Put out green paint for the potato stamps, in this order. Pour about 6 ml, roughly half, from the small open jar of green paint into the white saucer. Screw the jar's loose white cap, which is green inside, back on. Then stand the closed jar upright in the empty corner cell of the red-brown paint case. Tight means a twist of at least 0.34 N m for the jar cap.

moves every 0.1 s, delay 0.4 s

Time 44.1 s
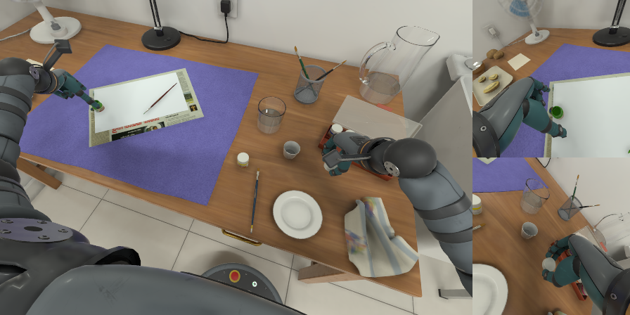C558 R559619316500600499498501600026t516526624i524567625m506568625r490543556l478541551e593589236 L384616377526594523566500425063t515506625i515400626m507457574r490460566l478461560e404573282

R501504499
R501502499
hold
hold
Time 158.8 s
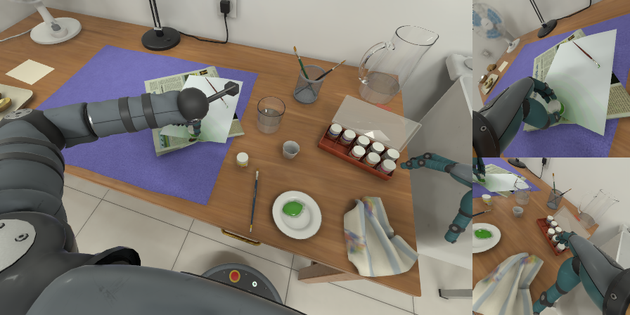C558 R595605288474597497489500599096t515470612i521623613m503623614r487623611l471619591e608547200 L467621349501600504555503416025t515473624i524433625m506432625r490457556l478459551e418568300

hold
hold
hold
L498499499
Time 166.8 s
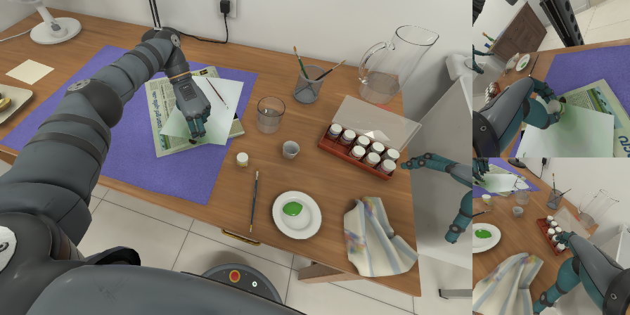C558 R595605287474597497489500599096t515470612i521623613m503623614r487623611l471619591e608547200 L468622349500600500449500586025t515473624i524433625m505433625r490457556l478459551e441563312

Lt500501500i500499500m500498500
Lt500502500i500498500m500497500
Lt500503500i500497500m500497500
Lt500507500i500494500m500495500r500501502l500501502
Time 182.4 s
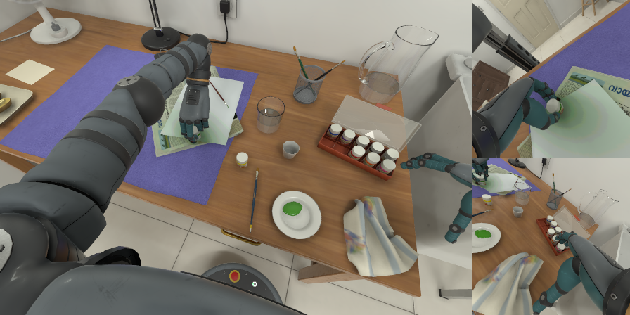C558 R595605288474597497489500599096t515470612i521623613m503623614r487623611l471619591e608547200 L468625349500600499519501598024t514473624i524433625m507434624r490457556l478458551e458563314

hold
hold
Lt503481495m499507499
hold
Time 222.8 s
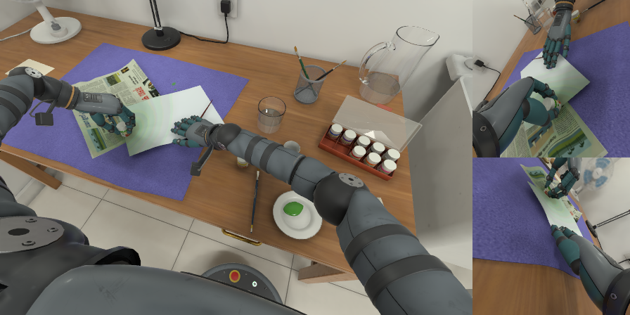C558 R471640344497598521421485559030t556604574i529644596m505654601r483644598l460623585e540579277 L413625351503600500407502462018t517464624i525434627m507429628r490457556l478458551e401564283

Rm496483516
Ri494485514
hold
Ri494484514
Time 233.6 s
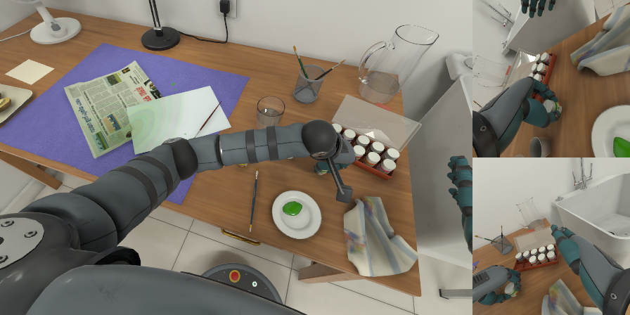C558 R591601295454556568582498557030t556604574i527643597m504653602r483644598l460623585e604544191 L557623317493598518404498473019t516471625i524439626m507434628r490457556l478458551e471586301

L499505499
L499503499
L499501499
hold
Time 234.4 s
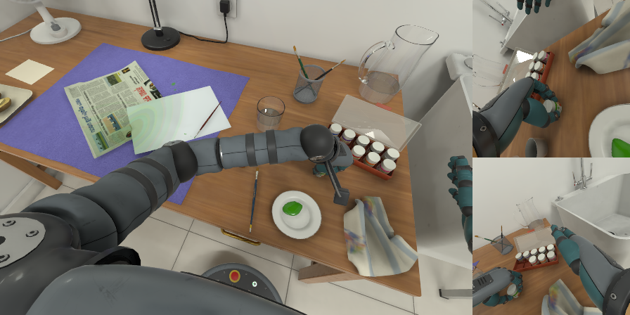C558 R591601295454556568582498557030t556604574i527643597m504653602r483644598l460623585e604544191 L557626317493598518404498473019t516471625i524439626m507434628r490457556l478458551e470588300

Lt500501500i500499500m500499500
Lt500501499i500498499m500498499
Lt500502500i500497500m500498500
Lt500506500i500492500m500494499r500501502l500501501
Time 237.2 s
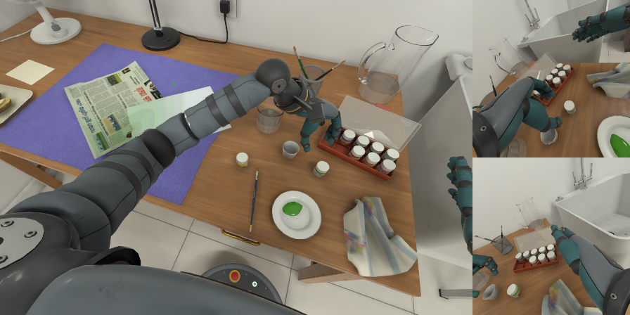C558 R591602295454556568582498557030t556604574i527643597m504653602r483644598l460623585e605544191 L548605325519595476409508460046t515484625i523423626m506422626r490460566l479460560e459584304

L487493511485496491500
L486493511485496491500
L486493511485496491500
L487494510486496491500
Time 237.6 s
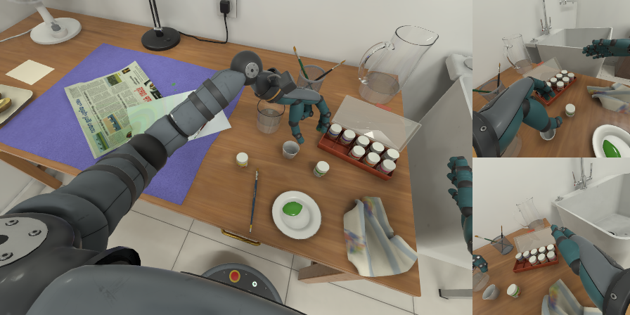C558 R591602295454556568582498557030t556604574i527643597m504653602r483644598l460623585e605544191 L543601330535583457413511452046t515484625i523423626m506422626r490460566l479460560e454586303

L487494510485495491500
L487493510485495491500
L488493510485496491500
L488494509485496491500
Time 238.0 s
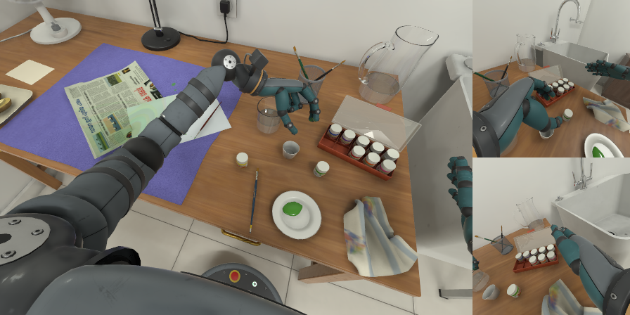C558 R591602294454556568582498557030t556604574i527643597m504653602r483644598l460623585e605544191 L538598334548566442418510444046t515484625i523423626m506422626r490460566l479460560e452588302

L487494509485496491500
L487494509486496491500
L489494508487496492500
L490495507488497493500
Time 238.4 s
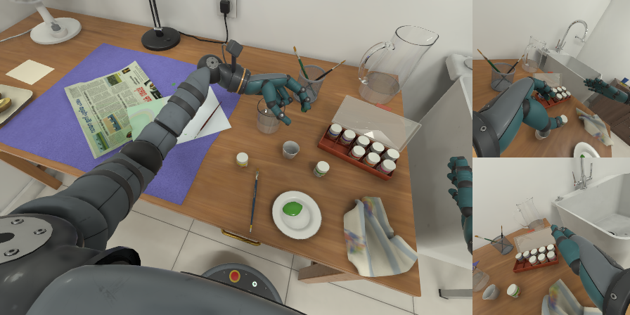C558 R591602294454556568582498557030t556604574i527643597m504653602r483644598l460623585e605544191 L534594339560543433424508436046t515484625i523423626m506422626r490460566l479460560e452589301

L492496505491498494500
L495497503494498496500
hold
hold
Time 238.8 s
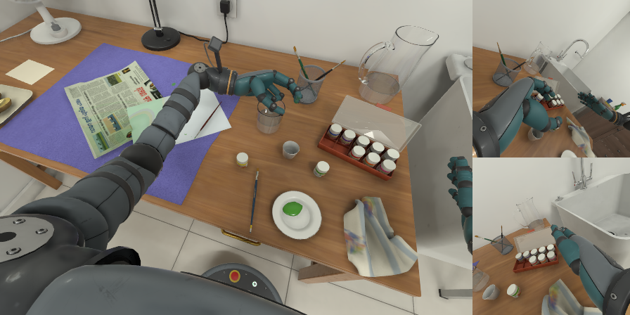C558 R591602294454556568582498557030t556604574i527643597m504653602r483644598l460623585e605544191 L529591343569520430429503430046t515484625i523423626m506422626r490460566l479460560e452590300

hold
hold
hold
Rt512491506i498495506m499492508r500498502
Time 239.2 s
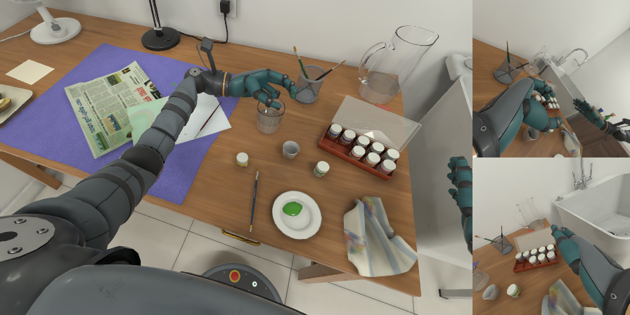C558 R591602294454556568582498557030t556604574i527643597m504653602r483644598l460623585e605544191 L527589345572509431431500428046t515484625i523423626m506422626r490460566l479460560e452591299

Rt522465523i493483517m499450524r501473519l500491508
Rt511435540i491471522m500407505r504422516l507454519
Rt474415543i492471518m502408464r507404477l516424498
Rt445420527i495480510m503447453r506433449l516433468
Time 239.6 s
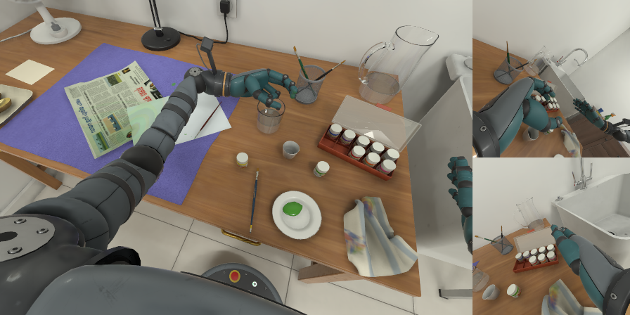C558 R591602294454556568582498557030t556604574i527643597m504653602r483644598l460623585e605544191 L527589345572509431431500428046t515484625i523423626m506422626r490460566l479460560e452591299

Rt451453510i498493503r503477460l505465462
Rt474474498l506493477
Rt490489497m500500494r500500494l504500491
Rt493495498l502500495
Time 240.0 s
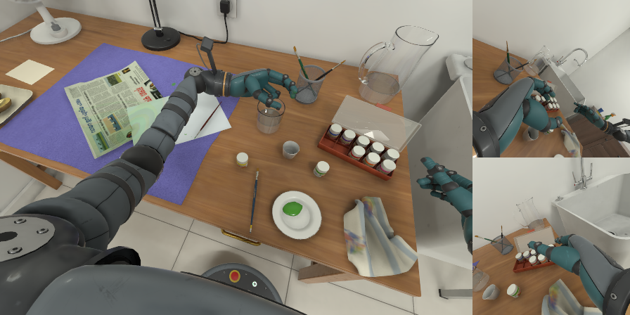C558 R591602294454556568582498557030t568540615i517613621m504558607r487563611l473573602e605544191 L527589345572509431431500428046t515484625i523423626m506422626r490460566l479460560e452591299

R499500500499500499500l501500497
R499501501
R498503502498499499500
R498505502497498498500
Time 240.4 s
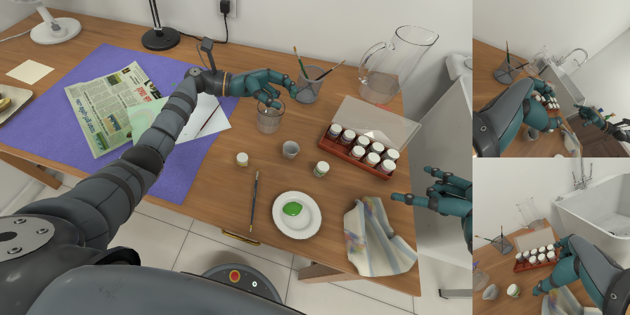C558 R591602294454556568582498557070t520489624i515606624m506543577r490540570l478539563e605544191 L527589345572509431431500428046t515484625i523423626m506422626r490460566l479460560e452591299

R497507503497497497500
R496508505496496497500
R494509506495496497500
R493509507495495497500
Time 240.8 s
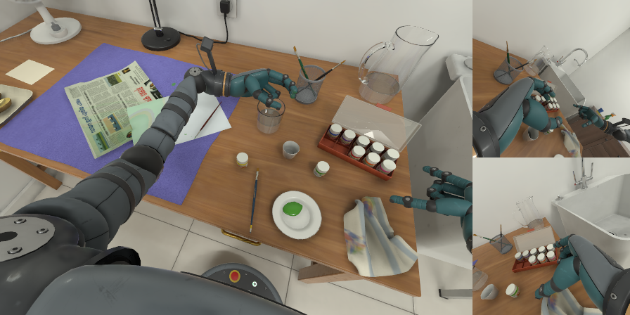C558 R591603295454558567582498558071t515488623i515606624m506544574r490540566l479539560e605544192 L527589345572509431431500428046t515484625i523423626m506422626r490460566l479460560e452591299

R491511507495494497500
R489511507495493497500
R487511508495493498500
R485511508495492500500e502514514
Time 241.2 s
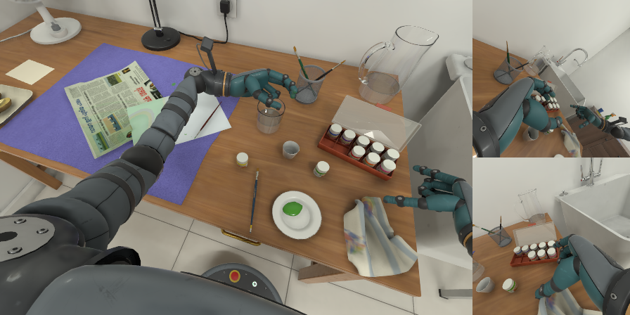C558 R590606297453564561578498562071t515488623i515606624m506544574r490540566l479539560e607546195 L527589345572509431431500428046t515484625i523423626m506422626r490460566l479460560e452591299

R483510508496491501500e501516513
R482509507497491501500e499520511
R481508507498491502500e499520509
R480508506499491504500e498521509
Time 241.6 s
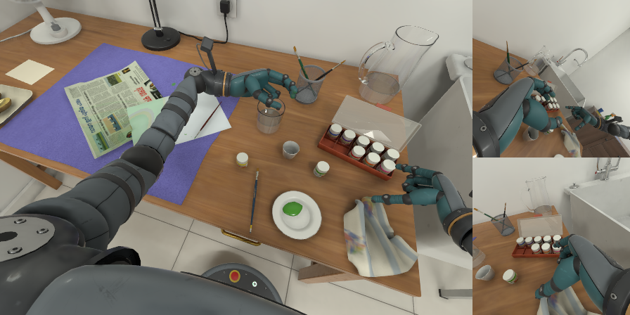C558 R585612301450570550571501570071t515488623i515606624m506544574r490540566l479539560e608550201 L527589345572509431431500428046t515484625i523423626m506422626r490460566l479460560e452591299

R481504507501492505500e497521507
R483501506502493505500e496521504
R485499505503493506500e495521503
R488498505505494506500e494521501
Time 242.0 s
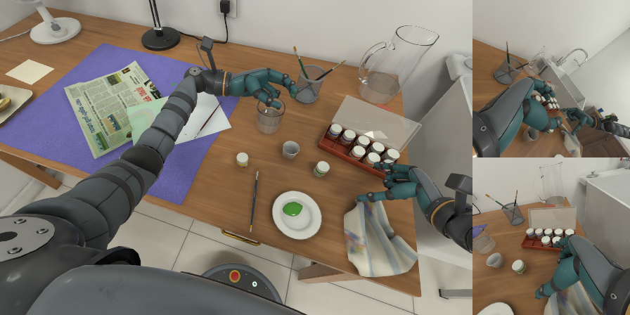C558 R578616304442571539561507579071t515488623i515606624m506544574r490540566l479539560e608557205 L527589345572509431431500428046t515484625i523423626m506422626r490460566l479460560e452591299

R490497505506496506500e493520500
R493496504506498505500e492519499
R496495503506499505500e492517497
R499496502506499505500e493515497
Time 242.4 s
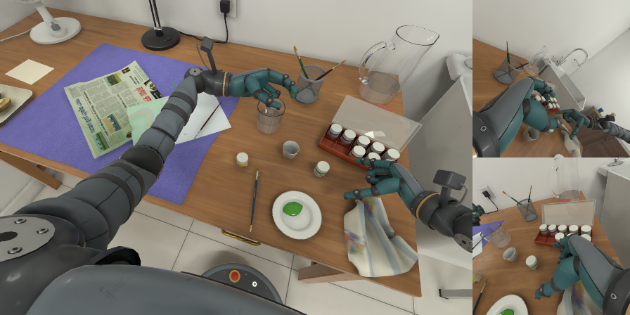C558 R570617307431565533551510586071t515488623i515606624m506544574r490540566l479539560e607566207 L527589345572509431431500428046t515484625i523423626m506422626r490460566l479460560e452591299

R501496502506500504500e493514497
R503496501505501503500e493513497
R503496500504501503500
R503497500503501502500
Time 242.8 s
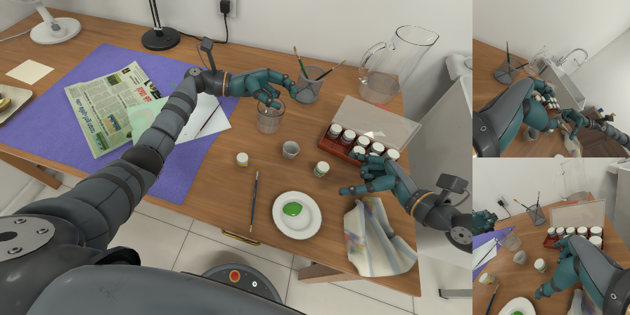C558 R567615309425555536547506588071t515488623i515606624m506544574r490540566l479539560e604574206 L527589345572509431431500428046t515484625i523423626m506422626r490460566l479460560e452591299

R502498500503502501500
R501499499502501501500
R500499499
hold
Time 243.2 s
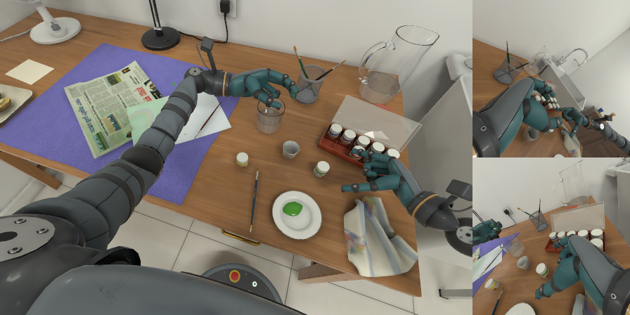C558 R569613310422548540547502588071t515488623i515606624m506544574r490540566l479539560e601578204 L527589345572509431431500428046t515484625i523423626m506422626r490460566l479460560e452591299

hold
hold
hold
Lt500502500i500497500m500502499
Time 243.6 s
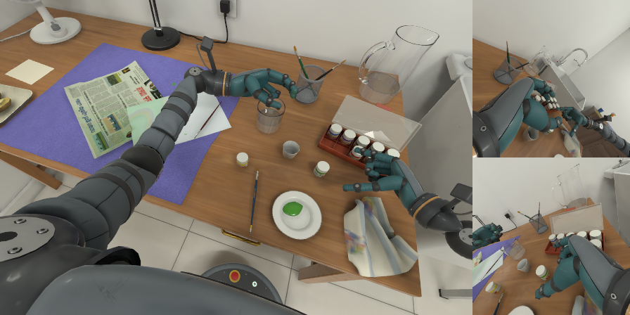C558 R570613310422545543548500588071t515488623i515606624m506544574r490540566l479539560e600580203 L527589345572509431431500428046t515484625i523423626m506422626r490460566l479460560e452591299

Lt499509501i498489502m499515491
Lt499519500i495480500m499526477
Lt500523498i495480498m500529460
Lt500519497i494484496m501517460
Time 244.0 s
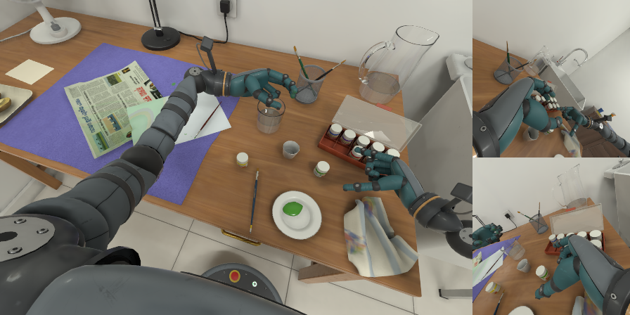C558 R570612310422545543548500588071t515488623i515606624m506544574r490540566l479539560e600580203 L527589345572509431431500428046t515484625i523423626m506422626r490460566l479460560e452591299

Li496491498m501507479
Lm501502493
Lm500500497
hold
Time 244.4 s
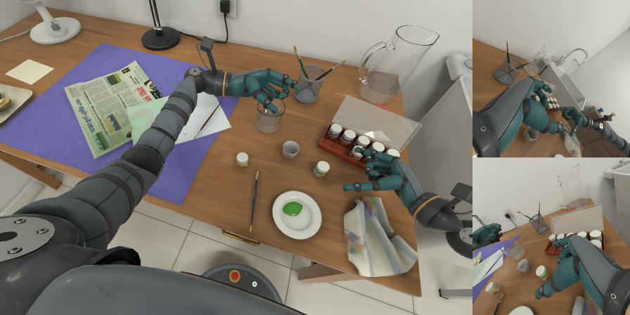C558 R570612310422545543548500588071t515488623i515606624m506544574r490540566l479539560e600580203 L527589345572509431431500428060t515501625i519403626m505450599r490460566l479460560e452591299

hold
hold
hold
hold
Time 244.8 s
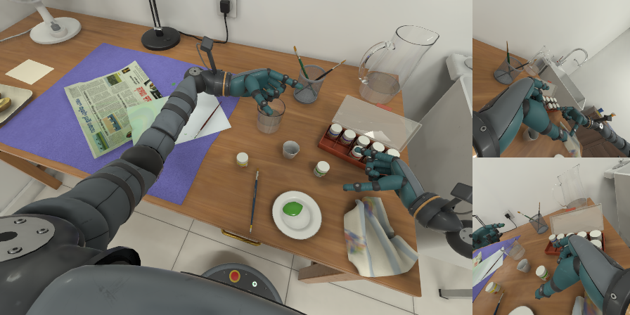C558 R570612310422545543548500588071t515488623i515606624m506544574r490540566l479539560e600580203 L527589345572509431431500428071t515512623i515394624m506457577r490460566l479460560e452591299

hold
hold
hold
hold
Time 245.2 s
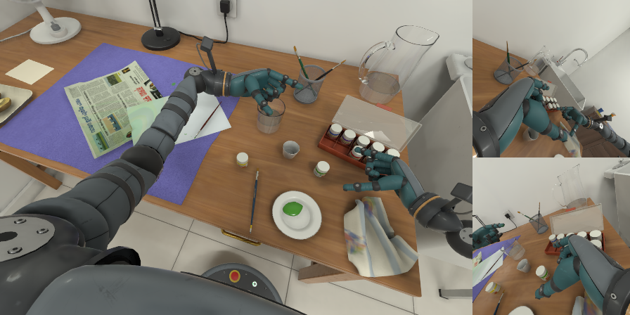C558 R570612310422545543548500588071t515488623i515606624m506544574r490540566l479539560e600580203 L527589345572509431431500428072t515512623i515394624m506456575r490460566l479460560e452591299

hold
hold
hold
hold
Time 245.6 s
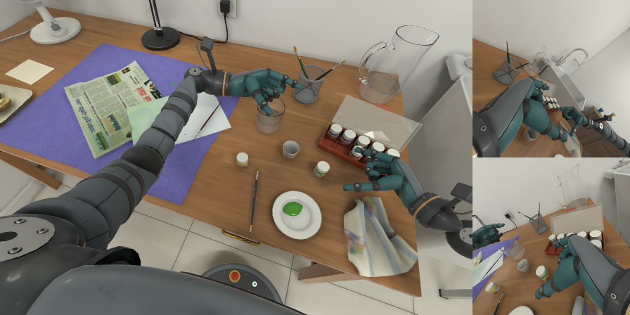C558 R570612310422545543548500588071t515488623i515606624m506544574r490540566l479539560e600580203 L527589345572509431431500428072t515512623i515394624m506456575r490460566l479460560e452591299

hold
hold
hold
hold
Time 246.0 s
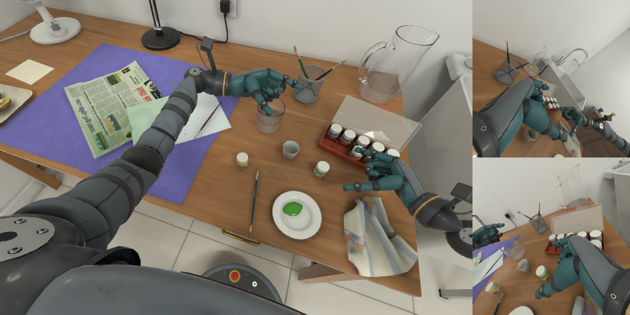C558 R570612310422545543548500588071t515488623i515606624m506544574r490540566l479539560e600580203 L527589345572509431431500428072t515512623i515394624m506456575r490460566l479460560e452591299

hold
hold
hold
hold
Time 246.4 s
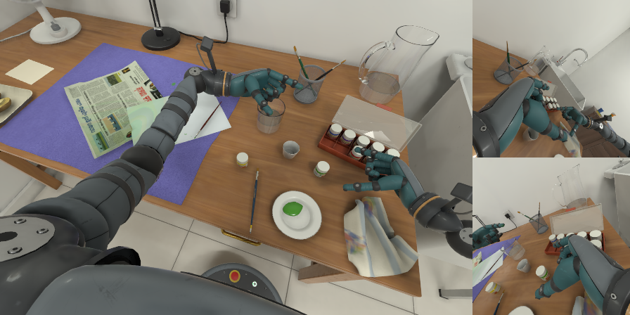C558 R570612310422545543548500588071t515488623i515606624m506544574r490540566l479539560e600580203 L527589345572509431431500428072t515512623i515394624m506456575r490460566l479460560e452591299

hold
hold
hold
hold
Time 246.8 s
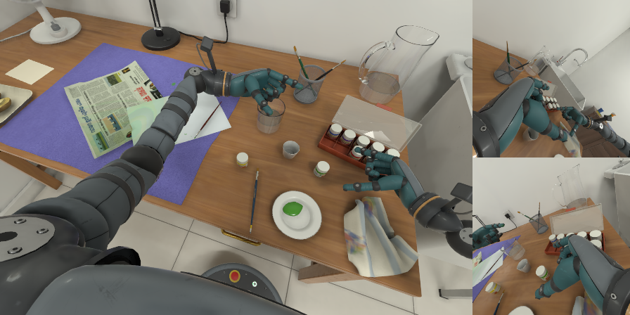C558 R570612310422545543548500588071t515488623i515606624m506544574r490540566l479539560e600580203 L527589345572509431431500428072t515512623i515394624m506456575r490460566l479460560e452591299

hold
hold
hold
hold
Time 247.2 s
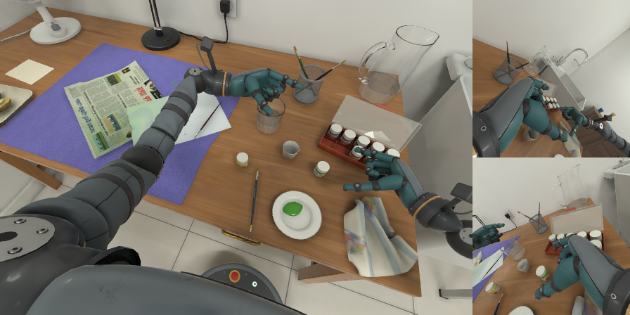C558 R570612310422545543548500588071t515488623i515606624m506544574r490540566l479539560e600580203 L527589345572509431431500428072t515512623i515394624m506456575r490460566l479460560e452591299

hold
hold
hold
hold
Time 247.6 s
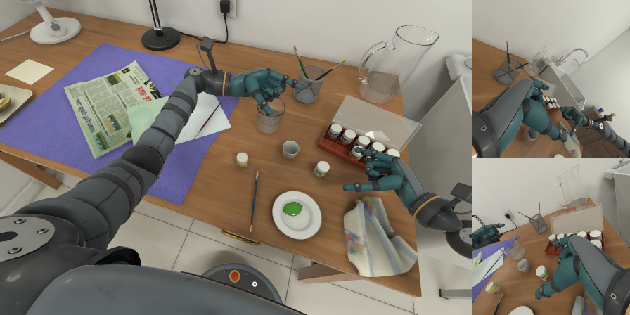C558 R570612310422545543548500588071t515488623i515606624m506544574r490540566l479539560e600580203 L527589345572509431431500428072t515512623i515394624m506456575r490460566l479460560e452591299

hold
hold
hold
hold
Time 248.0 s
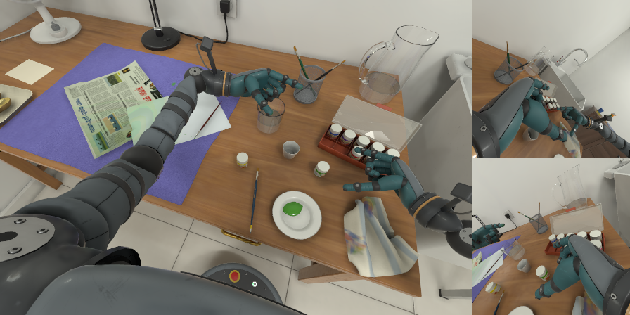C558 R570612310422545543548500588071t515488623i515606624m506544574r490540566l479539560e600580203 L527589345572509431431500428072t515512623i515394624m506456575r490460566l479460560e452591299

hold
hold
hold
hold
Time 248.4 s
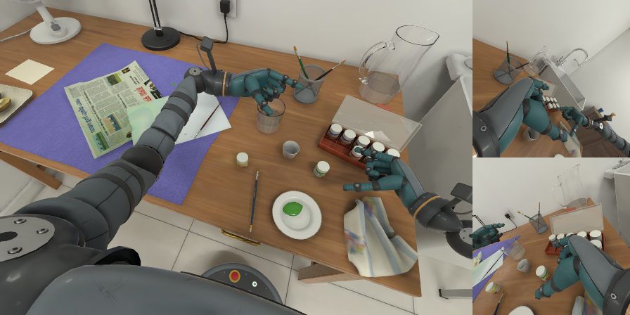C558 R570612310422545543548500588071t515488623i515606624m506544574r490540566l479539560e600580203 L527589345572509431431500428072t515512623i515394624m506456575r490460566l479460560e452591299

hold
hold
hold
R497502500t500508502i500498501
